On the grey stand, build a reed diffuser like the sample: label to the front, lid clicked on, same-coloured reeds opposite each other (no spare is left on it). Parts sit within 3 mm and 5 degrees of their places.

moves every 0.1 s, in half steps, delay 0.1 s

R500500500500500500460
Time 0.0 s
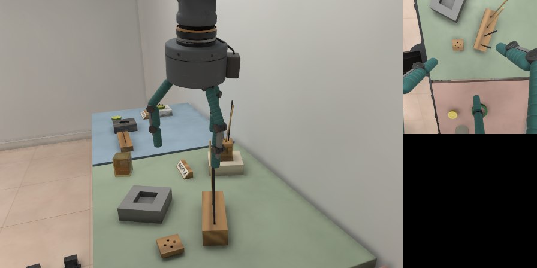C522 R498560381496598517550487586128e460459336

R494500508500498500460
R487502522501498498460
R472504546503494500500
R455504571504490498500
R444506593505488496461
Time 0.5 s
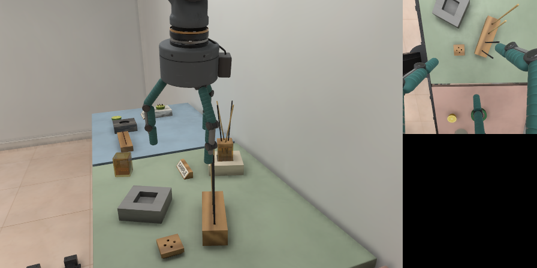C522 R492561390496598519546485588119e458459342

R435508606506486495500
R431508611506486495500
R429508611506486495500
R431508611506486495500
R433508612506486495500
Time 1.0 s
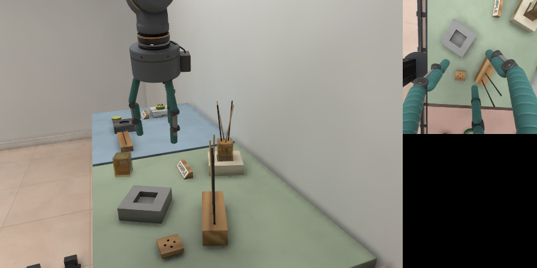C522 R473563420498597523533479592087e449462360

R431508611506484495500
R431508611508484496500
R431508611508486496500
R431508611506486495500
R431508611507486493500
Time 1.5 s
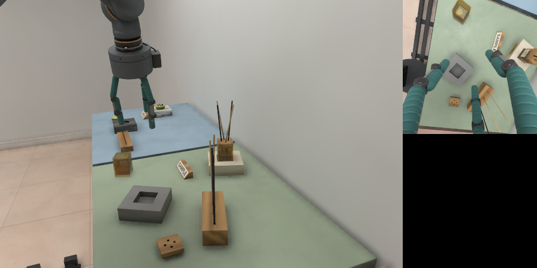C522 R454565451498596527519473595087e438470380

R433508612507486493500
R434506610507486493500
R435508609507486493500
R442508596508488496500
R453506580506490495500
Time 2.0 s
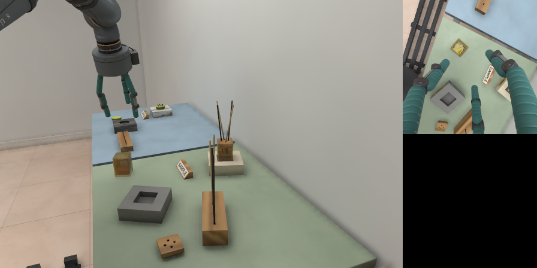C522 R435567480499595532505468595087e425485400

R468502558505494496500
R481500538504496498500
R492500521
hold
hold
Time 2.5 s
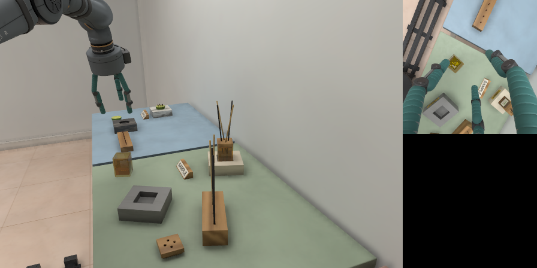C522 R430568490500594534500466594087e420492407

hold
R500500500
R500504500
R500516500e502516497
R500530500e502532497
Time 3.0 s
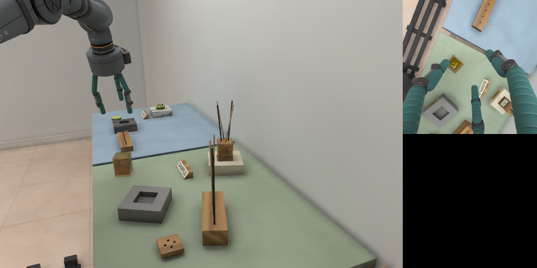C522 R430569490500594534501466594087e420494407

R500542500e501538498
R502544501e500536500
R500542500e500536500
R500534500e500534497
R500534500e500536497
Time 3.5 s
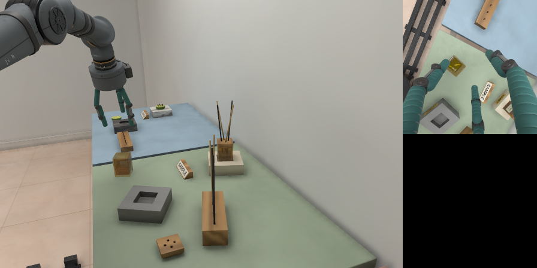C522 R430580490500594534501466594087e420502407

R500536500e501538498
R500536500e500534500
R500532500e498532499
R500534500e498536499
R500538500e501540498
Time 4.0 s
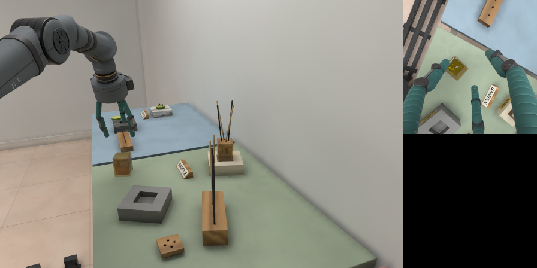C522 R430589490500594534501466594087e420512407

R500538500e501538498
R500536500e498534499
R500528500e498534499
R499514502e500524497
R500504500e498508499
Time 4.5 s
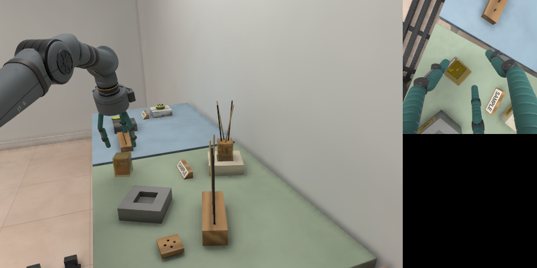C522 R430598490500594534501466594087e420522407

Re498500499
hold
hold
R500504500
R498518496501498498500
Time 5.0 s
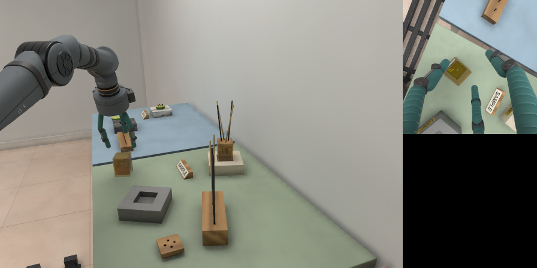C522 R430599490500594534501466594087e420523407

R497534493501496498500
R497546493
R499554494502498501500
R498548499
R501534498500500500467
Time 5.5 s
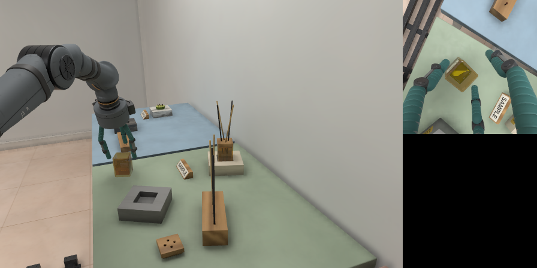C522 R430611488500594535498465594087e421526406

R500518500
R500508500
hold
hold
hold
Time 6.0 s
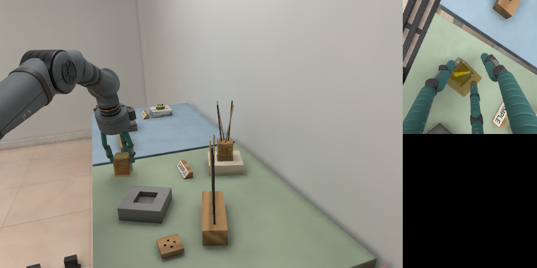C522 R429613488500594535498465594064e421527407

hold
hold
R500498500
R501488498
R505472493
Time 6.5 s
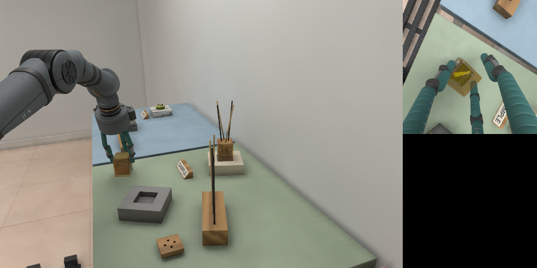C522 R429613488500594535498465594063e421527407

R513454475498502499500
R525444454498504499500
R540454426496506499500
R553472405494508498500
R557482396492508497500
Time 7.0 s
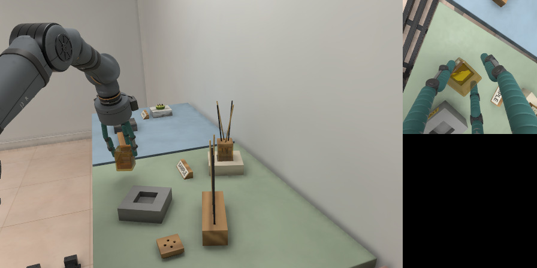C522 R438601473503594534502466594063e427511394

R556484393492508497500
R556484393493510495500
R557486396493510495500
R554486403492508497500
R548490414494508498500e524474441
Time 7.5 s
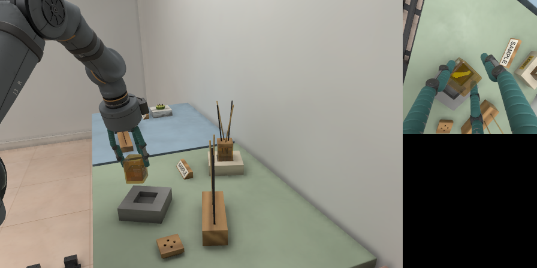C522 R454597445510595529509470595063e434496375

R535502434494506498500e520488458
R522512455
R511518478498502499500
R505520493
R500514500
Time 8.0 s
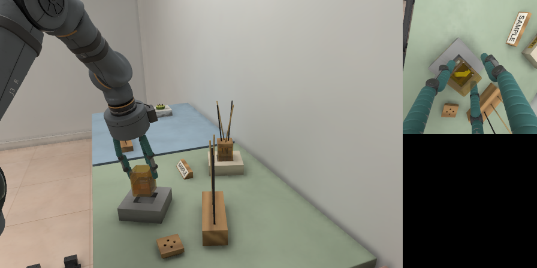C522 R459600434511596527512472595063e438495369

hold
R500498500
hold
hold
R500502500
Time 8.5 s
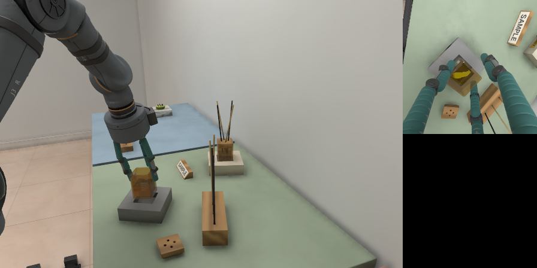C522 R460601434512596526512472595063e438495370

R502506501
R502508501
R500510500
R498508499
R497504500502500501500
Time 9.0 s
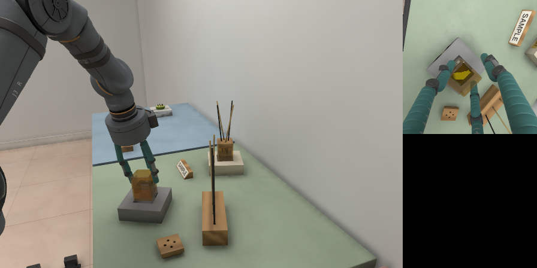C522 R460603434512596526512472595063e438497371

R499502502504500505500
R500502500507500507500
R502502497510500507500
R502504494510500507500
R502508494508500506500
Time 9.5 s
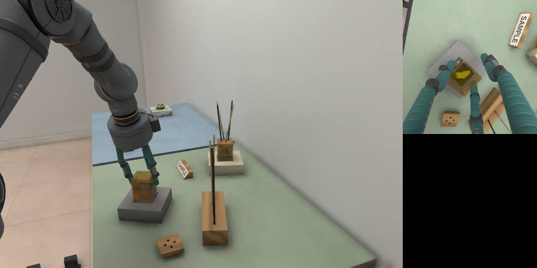C522 R460604434506594533514466593063e441497367

R502512497
R502512497
R501512498
R498510499
R500504500
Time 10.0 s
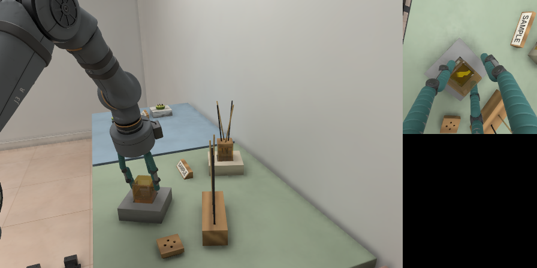C522 R460608434505594535514465593063e443499367

hold
hold
R500502500500500500524
hold
hold
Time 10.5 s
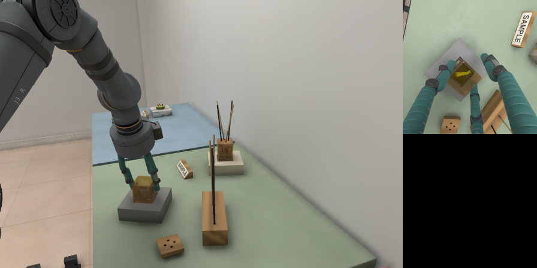C522 R460608434505594535514465593069e443499367

hold
hold
hold
hold
hold
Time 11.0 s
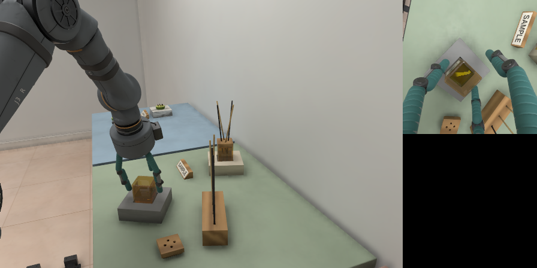C522 R460608434505594535514465593087e443499367

R500482500
R501464498
R503446492500498500500
R508440481497494500500
R522464455497484500500
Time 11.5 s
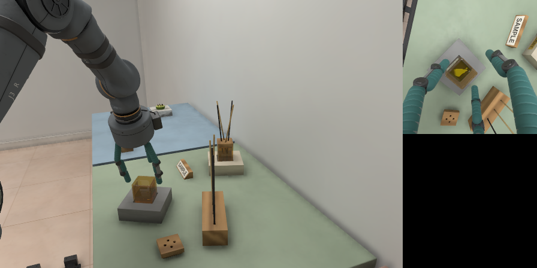C522 R461597432505594534512465593087e442493362

R536496425497474500500
R546516400499466502500
R551524387499462502500
R548528387502462501500
R544526396502464501500
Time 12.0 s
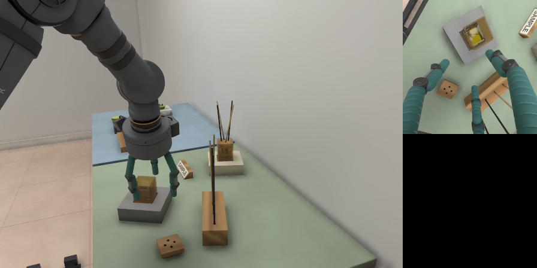C522 R473601405495594534483466592087e453493343

R536528418500472500500
R526530442500480500500
R512530469499488502500
R504526488
R501516498
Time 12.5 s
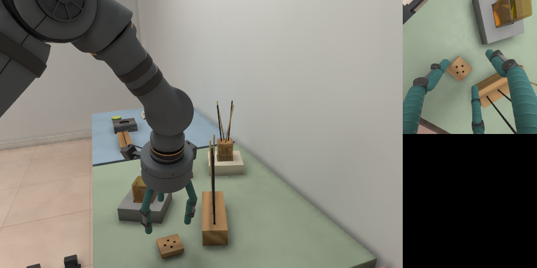C522 R479608392488594533468465588087e460497336

hold
hold
hold
R500514500
R500530503
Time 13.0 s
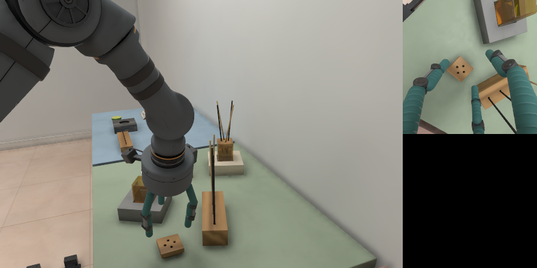C522 R479610391489594533468466588087e461499337

R500544503501500498500
R500548500
R501540498
R501528498500500500467
R500516500
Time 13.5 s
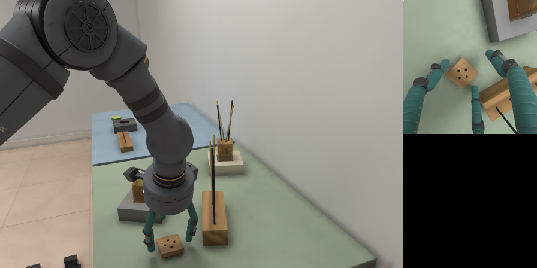C522 R479621392489594533468465588087e464506340

hold
hold
R500500500
hold
hold
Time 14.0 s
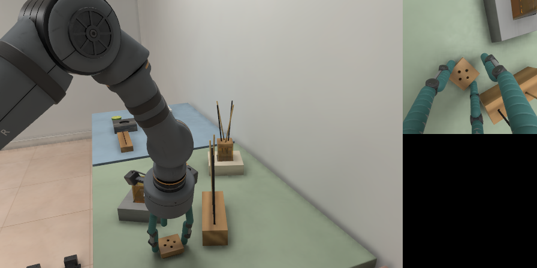C522 R479622392489594533468465588063e464506340

hold
R499488502
R499470502
R500442500
R498418503500502500500
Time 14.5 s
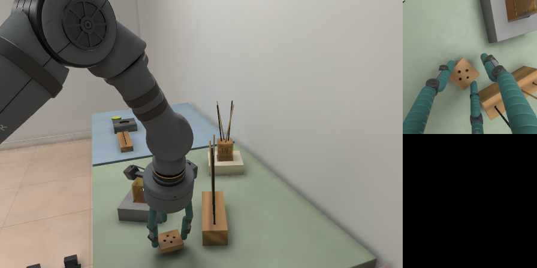C522 R479615392489594533468465588063e462501338

R491408520498508499500
R480416542494514498500
R468440573489522495500
R457464595489530492500
R451476607491536489500
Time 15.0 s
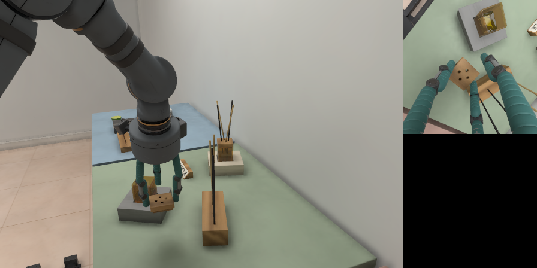C522 R474596403496595530480470593063e453491340

R449480606492536487500e442502582
R453482597494532488500
R461486583497528490500
R472498564499522492500
R480510545499516494500
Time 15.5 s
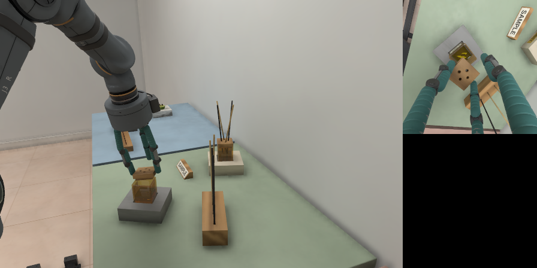C522 R461592430514597521508477597063e437492365

R489518522
R497520505
R500514497
hold
hold
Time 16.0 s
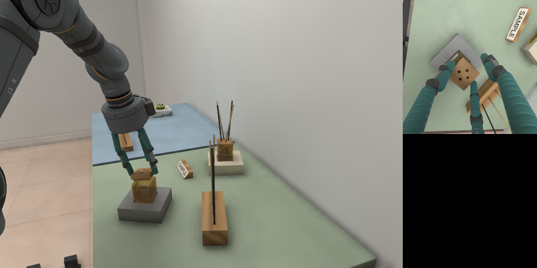C522 R460596433515597521511477597063e436494369

hold
R499504502500502500500
R500508503
R500512503
R499510502503500500500
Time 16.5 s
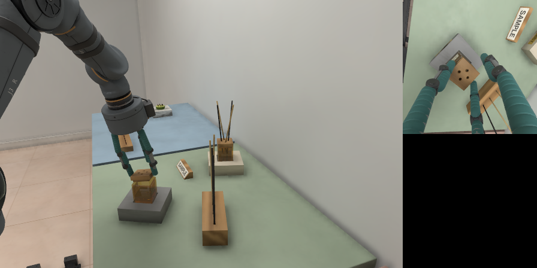C522 R460597433515597521512477597063e436495370

R497506500
R496502502503500502500
R498502503505500506500
R499504502509500509500
R500504500511500508500
